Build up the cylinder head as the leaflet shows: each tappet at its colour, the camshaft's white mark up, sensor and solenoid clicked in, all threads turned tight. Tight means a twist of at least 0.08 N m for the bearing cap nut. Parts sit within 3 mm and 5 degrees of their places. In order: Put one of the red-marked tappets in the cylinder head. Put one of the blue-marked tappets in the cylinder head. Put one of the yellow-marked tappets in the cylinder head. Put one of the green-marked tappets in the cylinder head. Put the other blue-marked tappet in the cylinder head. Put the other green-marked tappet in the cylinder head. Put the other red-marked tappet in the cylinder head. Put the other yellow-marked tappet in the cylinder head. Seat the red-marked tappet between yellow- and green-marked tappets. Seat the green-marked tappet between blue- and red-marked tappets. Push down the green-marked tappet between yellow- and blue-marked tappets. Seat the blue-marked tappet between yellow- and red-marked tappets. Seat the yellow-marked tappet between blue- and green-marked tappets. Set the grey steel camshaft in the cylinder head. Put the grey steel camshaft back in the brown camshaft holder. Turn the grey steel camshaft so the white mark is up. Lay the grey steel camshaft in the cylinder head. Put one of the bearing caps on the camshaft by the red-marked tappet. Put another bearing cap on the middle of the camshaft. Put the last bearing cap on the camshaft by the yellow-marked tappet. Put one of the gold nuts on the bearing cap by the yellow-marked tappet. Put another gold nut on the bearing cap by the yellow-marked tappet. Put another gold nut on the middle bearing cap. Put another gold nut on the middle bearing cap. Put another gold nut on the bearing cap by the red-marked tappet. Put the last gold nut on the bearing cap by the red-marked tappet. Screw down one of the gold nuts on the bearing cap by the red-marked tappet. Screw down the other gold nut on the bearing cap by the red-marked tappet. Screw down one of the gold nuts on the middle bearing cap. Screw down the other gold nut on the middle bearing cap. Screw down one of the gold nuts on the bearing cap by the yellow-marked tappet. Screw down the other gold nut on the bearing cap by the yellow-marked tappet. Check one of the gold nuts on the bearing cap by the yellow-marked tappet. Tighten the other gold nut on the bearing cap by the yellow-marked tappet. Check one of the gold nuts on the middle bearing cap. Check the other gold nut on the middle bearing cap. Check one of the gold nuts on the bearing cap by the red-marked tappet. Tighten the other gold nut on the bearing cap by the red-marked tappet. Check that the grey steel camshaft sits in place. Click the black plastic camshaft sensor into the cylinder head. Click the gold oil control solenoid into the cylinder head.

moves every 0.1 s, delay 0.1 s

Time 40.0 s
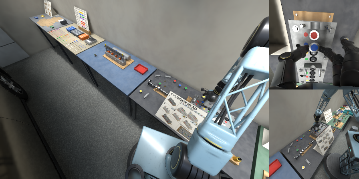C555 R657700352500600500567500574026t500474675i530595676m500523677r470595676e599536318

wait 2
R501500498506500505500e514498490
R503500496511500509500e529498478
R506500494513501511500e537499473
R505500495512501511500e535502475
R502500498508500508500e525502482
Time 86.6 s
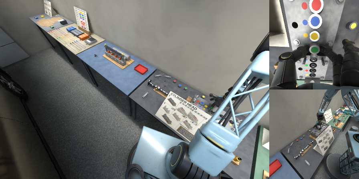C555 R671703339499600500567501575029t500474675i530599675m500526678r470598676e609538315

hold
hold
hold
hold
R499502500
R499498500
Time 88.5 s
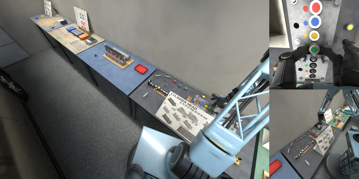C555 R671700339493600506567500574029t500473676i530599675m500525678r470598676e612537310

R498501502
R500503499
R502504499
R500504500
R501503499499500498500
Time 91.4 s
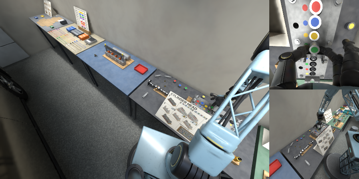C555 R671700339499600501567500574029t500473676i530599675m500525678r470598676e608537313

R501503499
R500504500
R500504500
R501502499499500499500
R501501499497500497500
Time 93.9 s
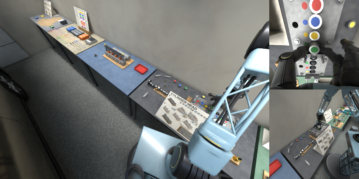C555 R671700339505600498567498575029t500473676i530594676m500525677r470598676e603537317

hold
hold
hold
R499491501
R498482502
R495472504499501500500
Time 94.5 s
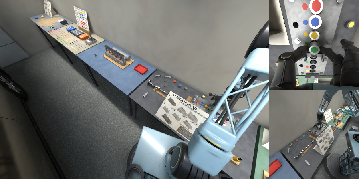C555 R670698339505600498567498575029t500473676i530594676m500525677r470598676e602536316

R489468509499502500500
R478467521500505501500
R467472529500507501500
R460484537500509500500e461495512
R456496541500511501500e462502519
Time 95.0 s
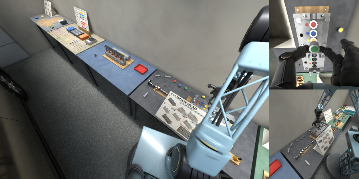C555 R659682349505600498573498569027t500473676i530594676m500523677r470598676e588528314

R455505542500513501500m500487496e466508521
R456510541500514501500
R456514540500515501500
R457516540501515501500
R458519539502515501500
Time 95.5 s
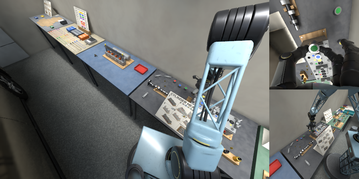C555 R635687371503600496588499547027t500473676i530594676m500523677r470598676e570532325

R458520538502516501500
R458521539501516501500e470523523
R458522539501516501500
R458523539502515500500
R458522538502515500500
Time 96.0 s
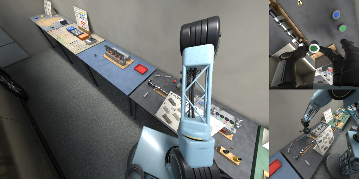C555 R612698392501600497598500519027t500473676i530594676m500523677r470598676e555544337

R458522538502514501500
R458523538502513501500
R458522538502513500500e470530516
R459521537501512500500e470531514
R462520534501510500500e475529512
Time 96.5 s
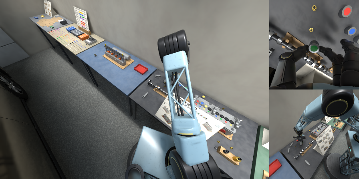C555 R589711413500600499600499492027t500473676i530594676m500523677r470598676e538559347

R468518530501508500500e480526510
R474515525502506500500e485522508
R478513520501504501500
R485512514501502501500
R492512508501501500500
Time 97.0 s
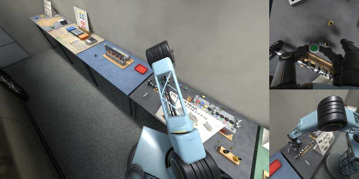C555 R574720427500600499598500480027t500473676i530594676m500523677r470598676e528574352

R497511503
R499509501
R501507500
R501506499
R500504499
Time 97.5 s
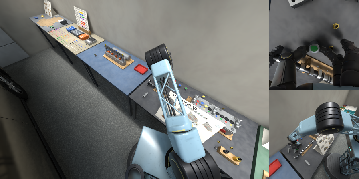C555 R572725429500600500598500479027t500473676i530594676m500523677r470598676e527578354

R500503500
hold
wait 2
R500500499t500505499m500493498
Rt500501500m500499500
Rt500499500m500501500
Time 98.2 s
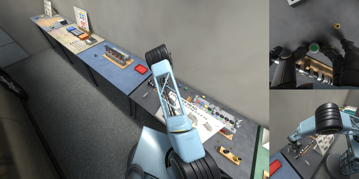C555 R572726429500600500598500479027t500473676i530594676m500524677r470598676e528579355

hold
Rt500499500m500500499
Rt500498500m500501500
Rt500495500i500502499m500505500r500502499
Rt500491500i500515492m500509501r500514492
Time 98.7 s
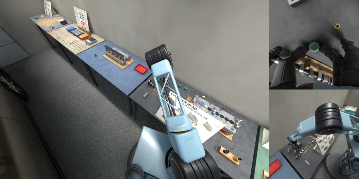C555 R572726429500600500598500479031t500471676i530594676m500526677r470598676e528579355

Ri500517491r500515491
Ri500520488m500506501r500513491
Ri500517488m500503500r500510492
Rr500511491
Ri500507494r500510492
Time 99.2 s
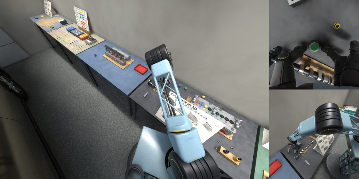C555 R572726429500600500598500479049t500463676i530619661m500535678r470616664e528579355

Ri500504497
hold
Rr500501499
hold
R500497500
R500491500
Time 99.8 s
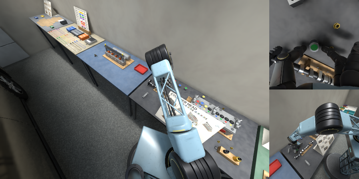C555 R572726429500600500598500479049t500463676i530625657m500535678r470624657e528579355

R501485500500502500500
R501479500500506500500
R500477499500508500500
R499479500500506500500
R499487500500503500500
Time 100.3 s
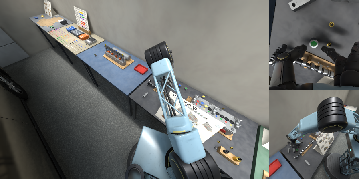C555 R573718429500600500596500472049t500463676i530625657m500535678r470624657e526574352

R501498500
R501504500
hold
hold
hold
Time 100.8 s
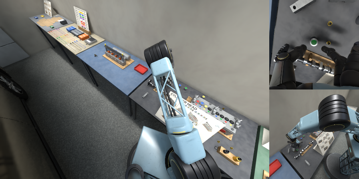C555 R572716429500600500595500470049t500463676i530625657m500535678r470624657e526573351

hold
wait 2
R501507502500501500500
R501516505e500516507
R501523504e501519508
R500523501e502517508
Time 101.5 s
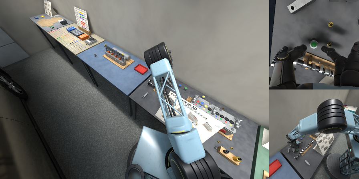C555 R573720430500600500595500469049t500463676i530625657m500535678r470624657e526576353

R500517500
R500510500
hold
hold
R500499500
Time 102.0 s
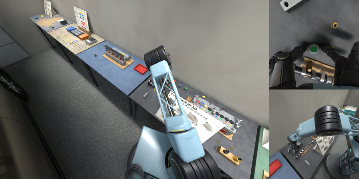C555 R573727430500600500595500469049t500463676i530625657m500535678r470624657e527581355

Rt500502500m500499500
Rt500506500m500495500
Rt500509500m500492500
Rt500511500m500489500
Rt500506500m500489500
Rt500501500m500495500
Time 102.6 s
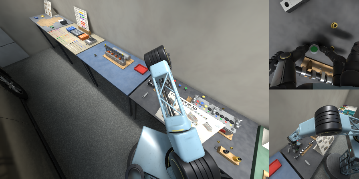C555 R573727430500600500595500469032t500472676i530625657m500527678r470624657e527581355

Rt500503499m500497499r500499501
Rt500507498i500497503m500492497r500495505
Rt500511496i500492506m500487495r500493506
Ri500491508m500486495r500493506
Rt500511497i500492506m500485495r500492506
Ri500492506r500492506
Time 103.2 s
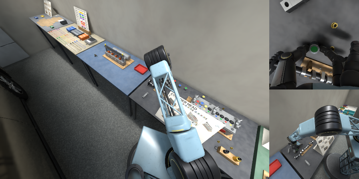C555 R573727430500600500595500469029t500473676i530618663m500525678r470618662e527581355

Ri500492505r500492506
Ri500492505r500492505
Ri500492505r500494504
R500498500i500492505
R501491499i500493504r500496502
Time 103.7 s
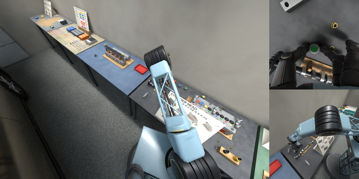C555 R573727430500600500595500469029t500473676i530606671m500525678r470606671e527581355

R504483496
R511475490500498500500
R518470483499496500500i500498501r500496502
R528468474499494500500
R537469466500491500500e520464486
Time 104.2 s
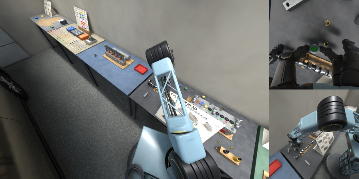C555 R577717426500600500596500472029t500473676i530599675m500525678r470602673e528572352

R543473462500488501500i500499500r500497501e526465485
R544476460499486500500e529467485
R544478459499485500500i500498500r500498501e531468484
R543478458499484500500i500497501r500497501
R544478459499484500500
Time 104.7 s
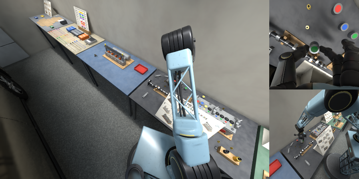C555 R599703406500600501600500495028t500473676i530597675m500525678r470597675e543553343

R545478459499483500500
R544478459499482500500
R544478459499482500500
R544479459499482500500
R544480459499482500500e529481477
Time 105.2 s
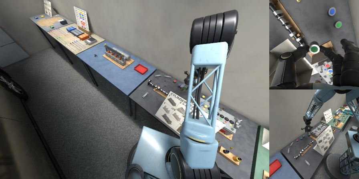C555 R623691384500600500596500528028t500473676i530594676m500525678r470594676e562537332

R545481459500482499500e528483478
R545484458500483500500e530485477
R546487458499484500500
R546491458499485500500
R545498458499486500500
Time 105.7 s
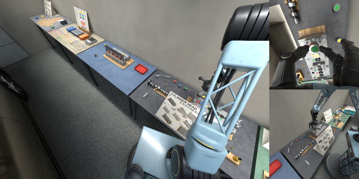C555 R647682361500600500582500558028t500473676i530594676m500525678r470594676e579528319

R543506459500488499500
R538517465500491499500
R529526474499494500500
R518529484499496500500
R509528491
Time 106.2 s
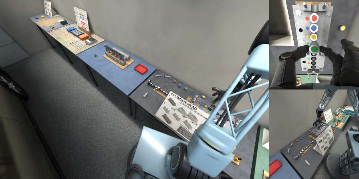C555 R668687342499600500568501573028t500473676i530594676m500525678r470594676e598531313

R504522495
R501515498
R500508500
hold
hold
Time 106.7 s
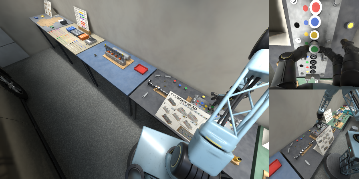C555 R671698339500600499567501574028t500473676i530594676m500525678r470594676e605536315

hold
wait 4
R501502498504499504500
R502504496508499508500
R504504496506500506500
R502504499
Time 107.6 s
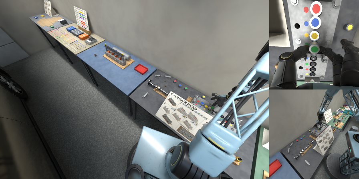C555 R671699339494600505566500575028t500473676i530594676m500525678r470594676e611536310

R498504501
R499504500
R501504499e501503503
R500504500e501503504
R500503500499500499500
